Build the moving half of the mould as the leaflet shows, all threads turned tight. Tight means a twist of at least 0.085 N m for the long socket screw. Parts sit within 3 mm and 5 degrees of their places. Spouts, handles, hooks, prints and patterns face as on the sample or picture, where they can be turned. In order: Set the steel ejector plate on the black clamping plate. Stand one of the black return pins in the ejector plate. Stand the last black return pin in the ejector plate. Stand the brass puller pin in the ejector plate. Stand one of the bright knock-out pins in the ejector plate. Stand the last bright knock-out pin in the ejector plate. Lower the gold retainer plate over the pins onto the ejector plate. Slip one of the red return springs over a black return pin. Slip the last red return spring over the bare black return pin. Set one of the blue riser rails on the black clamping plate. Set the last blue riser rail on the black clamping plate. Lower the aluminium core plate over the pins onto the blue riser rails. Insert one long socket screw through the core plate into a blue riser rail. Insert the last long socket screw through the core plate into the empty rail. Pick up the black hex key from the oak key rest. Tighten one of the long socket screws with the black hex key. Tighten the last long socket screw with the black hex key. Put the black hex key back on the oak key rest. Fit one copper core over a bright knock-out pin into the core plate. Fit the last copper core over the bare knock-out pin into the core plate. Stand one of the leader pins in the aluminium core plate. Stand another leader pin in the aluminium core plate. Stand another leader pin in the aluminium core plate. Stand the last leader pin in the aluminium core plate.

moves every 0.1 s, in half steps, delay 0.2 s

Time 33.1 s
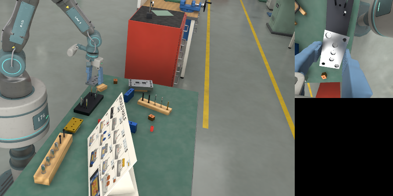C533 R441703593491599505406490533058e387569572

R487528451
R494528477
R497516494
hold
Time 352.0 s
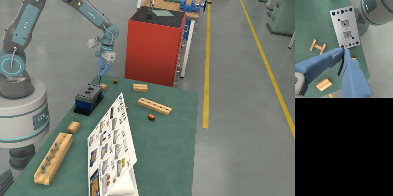C533 R459692595484598491430495571004e397573576

hold
hold
hold
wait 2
R497498497
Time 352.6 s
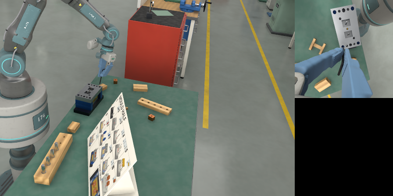C533 R459693595484598491429496571004e397574576

hold
R497496497
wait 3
R497508497
R497516497
R497524497
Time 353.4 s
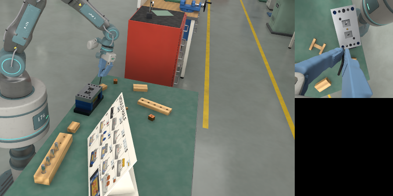C533 R459694594484598491429496571004e398574576

R497524497
R497524497
R496524499
R496522499
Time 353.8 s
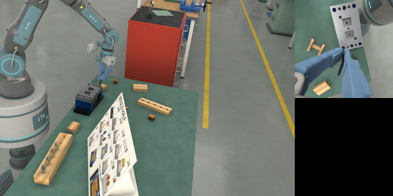C533 R459699594484598490429496571004e400575577

R496518499
R497510497499502501500
R499504499496502507500
R500500500494500509500
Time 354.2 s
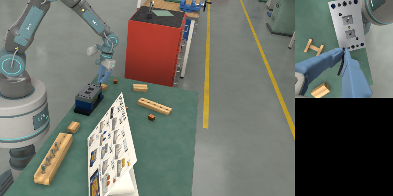C533 R459703594484598490430496571004e403577578

R501498501494500511500
R499498499496500510500
R500498500494500509500
hold
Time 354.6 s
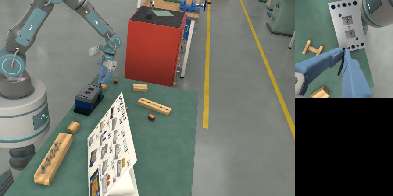C533 R460704594477596487430493571004e407580580

hold
hold
hold
R499498499500500500517
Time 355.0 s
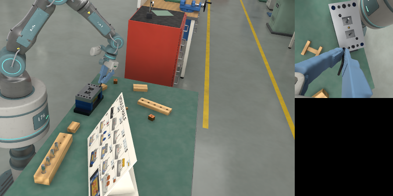C533 R460704595475596485430493571004e408580580

hold
hold
hold
hold
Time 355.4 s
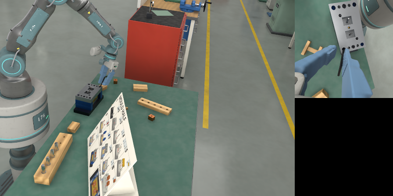C533 R460704595475596485430493571023e408581580

hold
R496490501
R496478507
R503454511
R511434511
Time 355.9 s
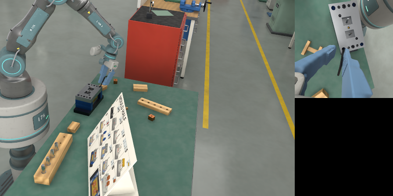C533 R460702595475596485430493571023e407580580

R516430510501496501500
R510440507501488504494
R499464507501472507500
R489484506502456510500
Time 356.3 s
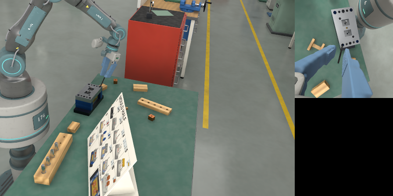C533 R462690597475596485428492569023e404578580

R479496504500438514500
R477498503497426517500
R476498505495422517500
R476498505492420517500
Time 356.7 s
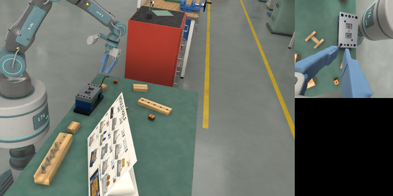C533 R459688599475593474408485536017e403578583

R477498503489420517500
R479498504486420514500
R480498503486422511500
R482498504485422510500
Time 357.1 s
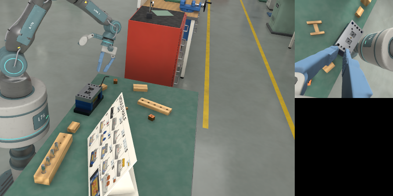C533 R455688600484588456405474483017e399578589

R483506503485426507500
R486522506484432504500
R487548504489448503500
R492566503492466500500
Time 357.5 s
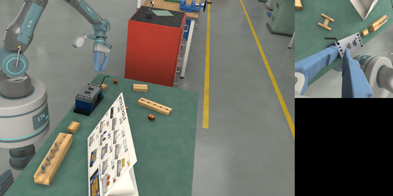C533 R452690601507582444427466441017e393576592

R496562501494482500500
R497544500
R496520499
hold
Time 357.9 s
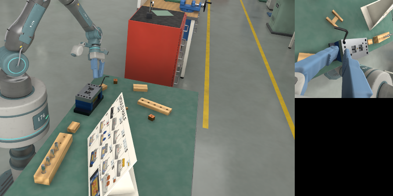C533 R452702602516580441438462432017e396579599

hold
R499498499
hold
hold
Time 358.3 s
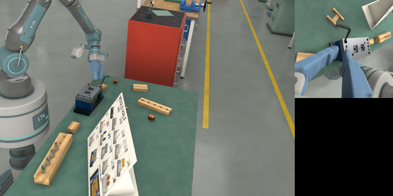C533 R451703602516580442438462432017e396580599

R506498489
R515498479
R525500469499498499500
R528502466
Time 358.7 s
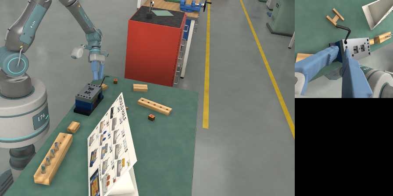C533 R453703600516580442438462432017e397580598

R527502467
R524500473
R517500483
R510500493
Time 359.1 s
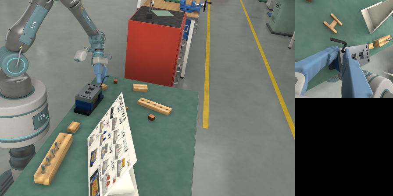C533 R459704594516579441438462431017e400581596

hold
hold
hold
R499498499500500500483
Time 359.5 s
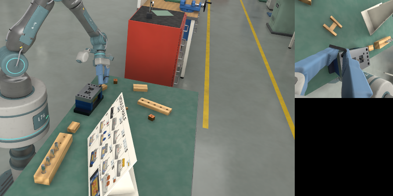C533 R461705593517579441438462431017e401581595

hold
hold
hold
R497496497
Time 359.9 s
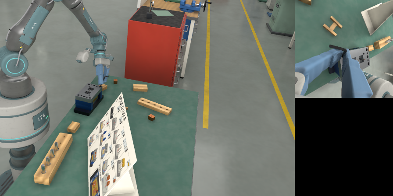C533 R461705593516579441438462431005e401581596

hold
hold
hold
R500486500
R503472503500502500500
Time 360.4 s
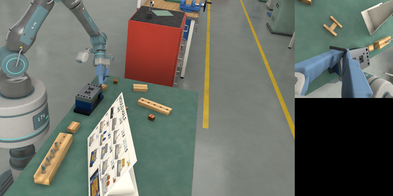C533 R461704593516579441438462431004e401581595

R509452506503502503500
R513446504506504506500
R516458496514508511500
R520480486521512515500
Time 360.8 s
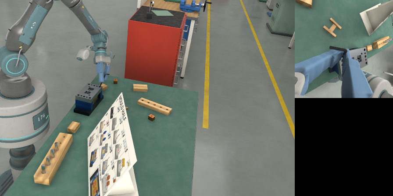C533 R462698594515580442438462431004e398579593

R524500479534516522500
R527510476543520528500
R527520476548522531500
R524528479550524532500
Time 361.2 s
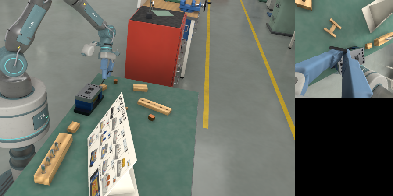C533 R467695592499590457436466431004e403578584

R522534480551524531500
R521534481553524529500
R522532483554524528500
R522530483554524525500
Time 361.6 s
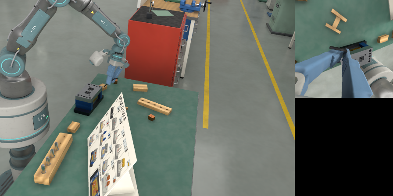C533 R472701587474596491432475431004e416585574

R524530481554524525500
R525530480554524525500
R527528481554524522500
R525530483551522519500
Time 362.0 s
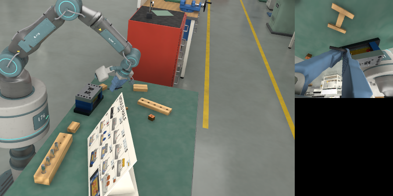C533 R478708584459585531424487436004e431598561

R518540487541518515500
R513552490530512512500
R504550496517508505500
R501538499507504501500
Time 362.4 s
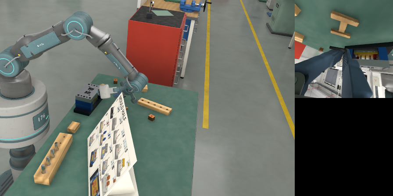C533 R483716581455564562417496444004e442614549

R497518500
hold
hold
hold
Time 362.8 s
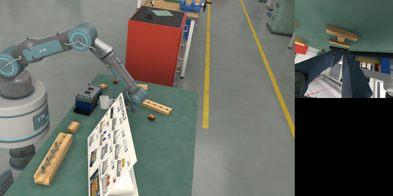C533 R483723580455560566416498446004e444619547

R499508501500502500500
R499520501
R499526501
R499524499
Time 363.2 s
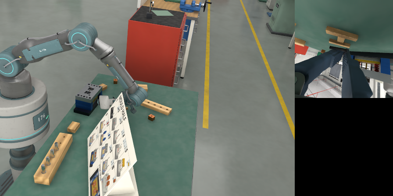C533 R483724580456560566416497446004e445620547

R497518500
R497510500
hold
R497500500
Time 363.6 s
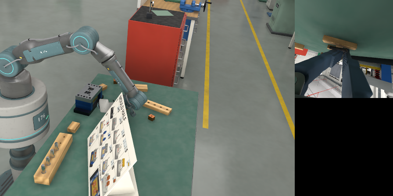C533 R484729580456560567415497447004e446623547

hold
hold
R497500500500500500510
R497500500500500500505
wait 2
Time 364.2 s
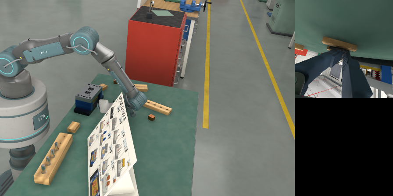C533 R484729580456560567415498447013e446623547

hold
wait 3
R497486500
R496474499497498500500
R494468500493498496500
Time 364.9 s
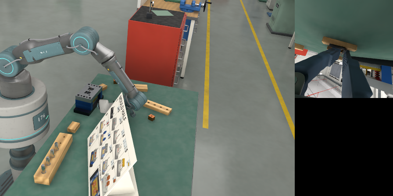C533 R484729580456560567415498447011e446622547

R494474500486498492540
R490486502474498486540
R487496502460498481540
R484500502450496474540
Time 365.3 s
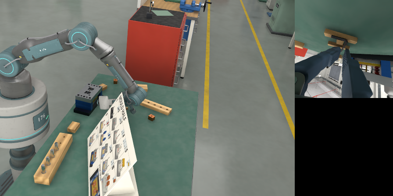C533 R483724580458566562416497446011e442614550

R484500499443494470540
R484500499440494470530
R484500499440496470500
R487498499446496472500
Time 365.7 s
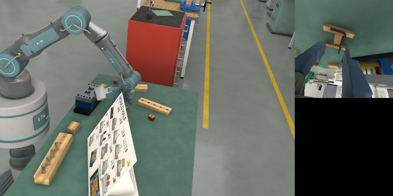C533 R480725580471589534416493446063e431598561

R489496497454496475500
R493494499469496483500
R494496500482498490500
R496496499491498494500
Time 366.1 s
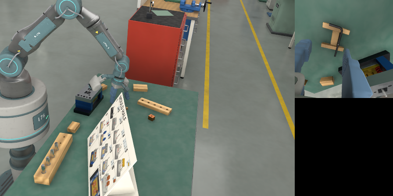C533 R478725580488599500416490447081e422590572

R497498497
R497498497500500500500
hold
R497498500
